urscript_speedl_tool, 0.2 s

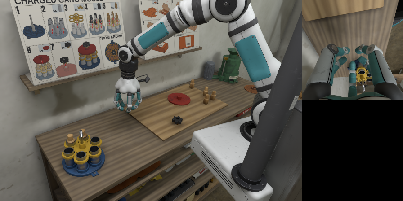R -70 555 853, -2 100 0, -37 -1 -93, 34, tips 0 -25 146, 24 -8 146, 15 20 147, -15 20 146, -24 -8 146. Base. Camera 723, 4 52 86, 100 -7 0

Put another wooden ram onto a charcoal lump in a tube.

speedl(in_tool([0.145, -0.234, 0.019, -0.01, 0.01, 0.15]), a=5)
rq_move(200)
set_thumb([0.000, 0.000, 0.000])
set_index([0.000, 0.000, 0.000])
set_middle([0.000, 0.000, 0.000])
set_ring([0.000, 0.000, 0.000])
set_little([0.000, 0.000, 0.000])
set_base([0.000, 0.000, 0.00])
